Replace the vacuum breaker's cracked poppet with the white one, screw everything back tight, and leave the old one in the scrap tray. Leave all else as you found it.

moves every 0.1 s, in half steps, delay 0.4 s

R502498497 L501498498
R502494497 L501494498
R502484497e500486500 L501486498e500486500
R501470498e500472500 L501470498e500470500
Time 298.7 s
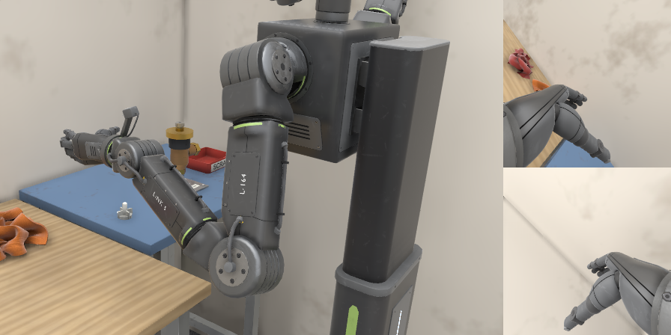C519 R491502639407502537537492593081t513490603i518589604m503590605r489590602l476588586e592484605 L422582523480503598597490520081t513510603i518411604m503411605r489410602l476412586e506607438

R501454498e500454500 L502454497e500454500
R501438498e501446498 L502440497e497448500
R502430497e504442495 L502432497e496444502
R502432497e502442497 L501434498e496444502
R502438497e501442498 L501436498e497444500
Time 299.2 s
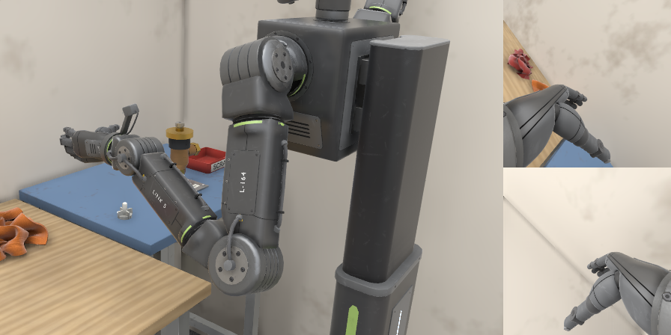C519 R491501639407502537537492593081t513490603i518589604m503590605r489590602l476588586e592482605 L422580523480503598597490520081t513510603i518411604m503411605r489410602l476412586e505606438

R502442497e500442500 L501440498e499444502
R501442498e500442500 L501440498e500442500
R501442498e500442500 L501442498e500442500
R501442498e500442500 L501442498e500442500
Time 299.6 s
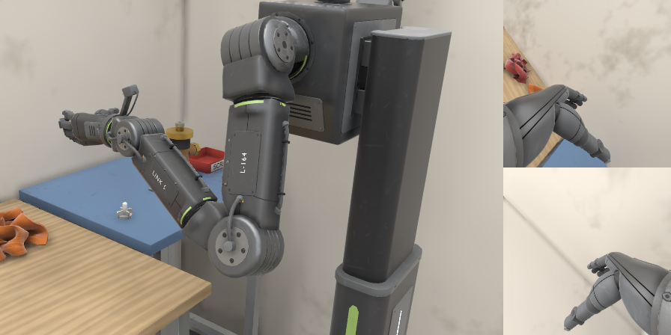C519 R491491639407502537537492593081t513490603i518589604m503590605r489590602l476588586e593473605 L422571523480503598597490520081t513510603i518411604m503411605r489410602l476412586e505598438

R502444497e499444502 L501444498e503442500
R502442497e500442500 L501442498e502442501
R502442497e500442500 L501442498e503442500
R502442497e500442500 L503442500e501442498
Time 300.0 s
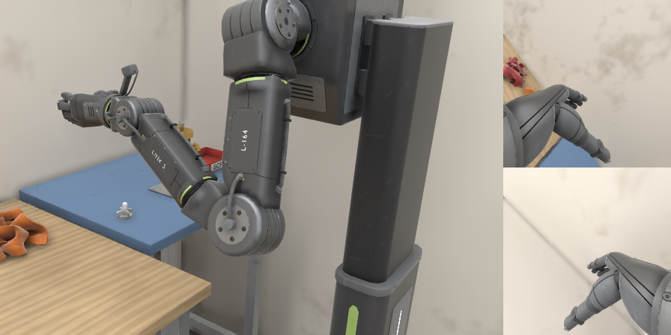C519 R491482639407502537537492593081t513490603i518589604m503590605r489590602l476588586e593465605 L422562523480503598597490520081t513510603i518411604m503411605r489410602l476412586e505589438

R502448497e498444503 L502450497e504442498
R502460497e496452505 L502462497e507448497
Le507466497
hold
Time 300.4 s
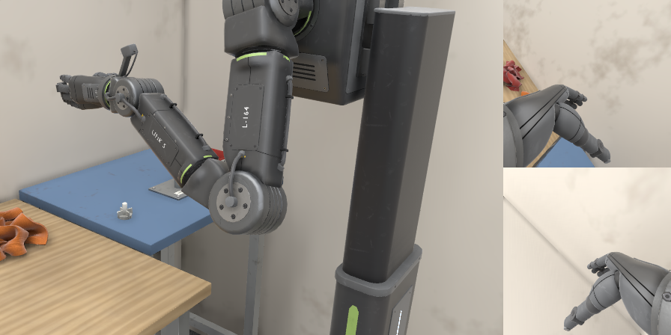C519 R491473639407502537537492593081t513490603i518589604m503590605r489590602l476588586e593456605 L422553523480503598597490520081t513510603i518411604m503411605r489410602l476412586e505580438

hold
L501496498
hold
hold
